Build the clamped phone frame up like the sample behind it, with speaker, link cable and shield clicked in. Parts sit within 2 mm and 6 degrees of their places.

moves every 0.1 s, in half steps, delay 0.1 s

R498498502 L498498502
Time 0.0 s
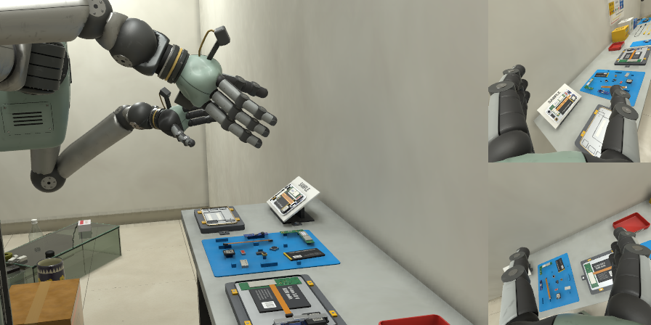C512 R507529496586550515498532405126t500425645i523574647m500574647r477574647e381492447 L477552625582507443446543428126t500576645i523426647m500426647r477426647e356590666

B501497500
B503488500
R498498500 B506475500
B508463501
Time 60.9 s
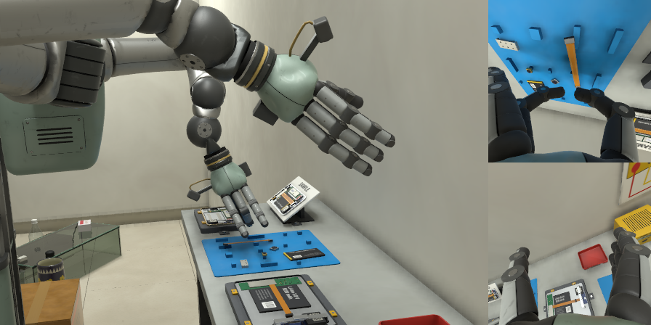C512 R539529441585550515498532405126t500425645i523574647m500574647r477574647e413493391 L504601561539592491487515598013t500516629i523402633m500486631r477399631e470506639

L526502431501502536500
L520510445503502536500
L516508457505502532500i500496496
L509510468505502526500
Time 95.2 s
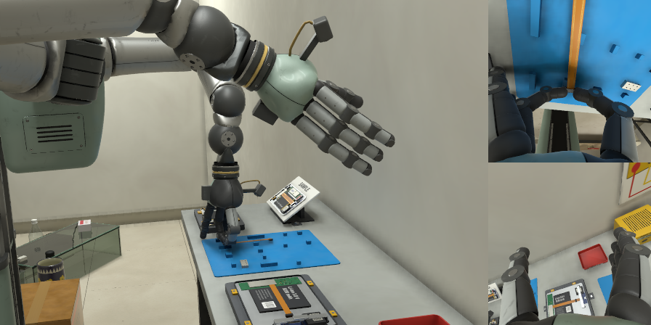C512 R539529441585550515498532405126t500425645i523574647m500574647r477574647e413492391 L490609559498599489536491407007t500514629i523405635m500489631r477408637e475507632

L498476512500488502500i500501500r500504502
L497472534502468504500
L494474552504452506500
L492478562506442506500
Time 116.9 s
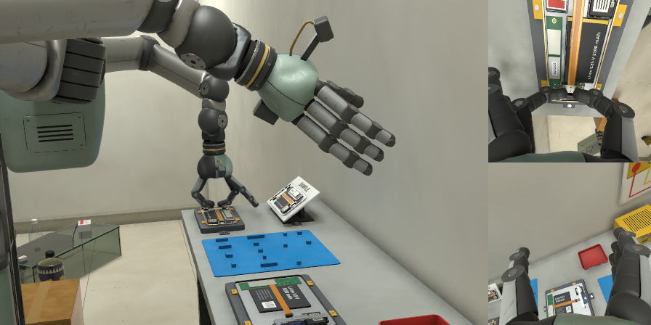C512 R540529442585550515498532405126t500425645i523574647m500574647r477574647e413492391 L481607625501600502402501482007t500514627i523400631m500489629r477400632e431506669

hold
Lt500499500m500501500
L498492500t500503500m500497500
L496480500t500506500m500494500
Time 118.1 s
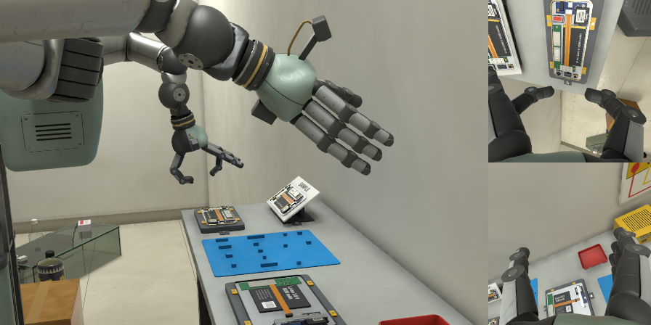C512 R539528441585550515498532405126t500425645i523574647m500574647r477574647e413492391 L473586622526596513406528483044t500531629i523397629m500470631r477397629e419499673

hold
hold
L496498500
hold
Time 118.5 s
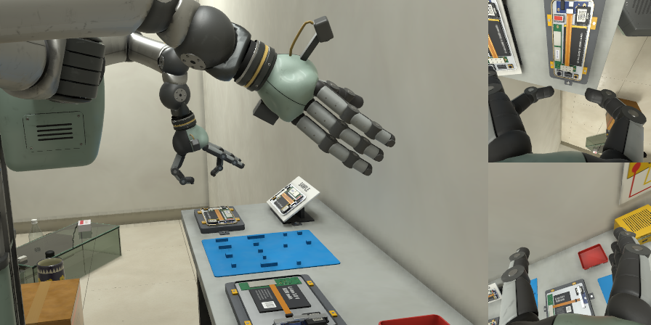C512 R539529442585550515498532405126t500425645i523574647m500574647r477574647e413492391 L474587622526596513405528483044t500531629i523397629m500470631r477397629e419500673

hold
hold
hold
hold
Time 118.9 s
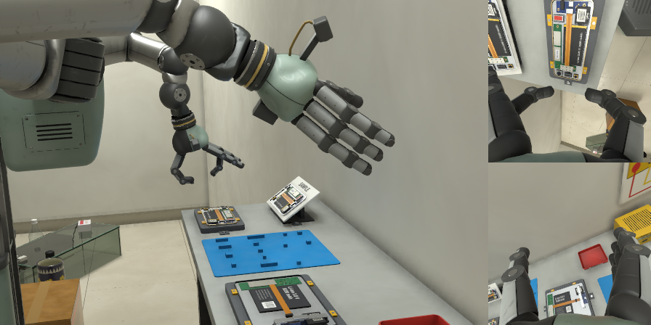C512 R539529442585550515498532405126t500425645i523574647m500574647r477574647e413492391 L474586622526596513405528483044t500531629i523397629m500470631r477397629e419499673

hold
hold
hold
hold
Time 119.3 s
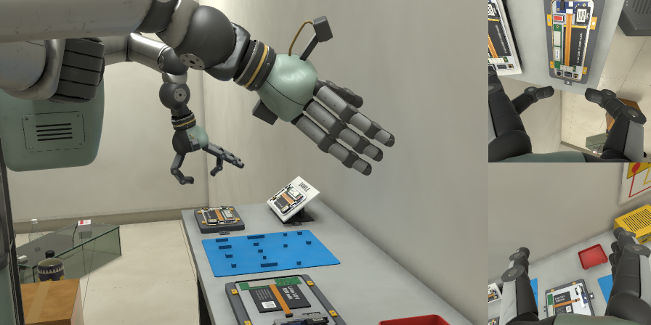C512 R539529442585550515498532405126t500425645i523574647m500574647r477574647e413492391 L474586622526596513405528483044t500531629i523397629m500470631r477397629e419499673

hold
hold
hold
hold
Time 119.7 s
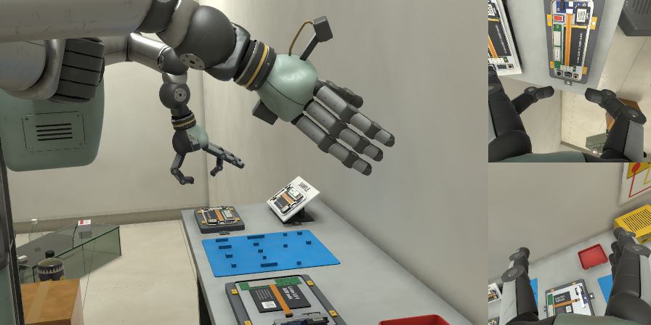C512 R539529442585550515498532405126t500425645i523574647m500574647r477574647e413492391 L474586622526596513405528483044t500531629i523397629m500470631r477397629e419499673

done
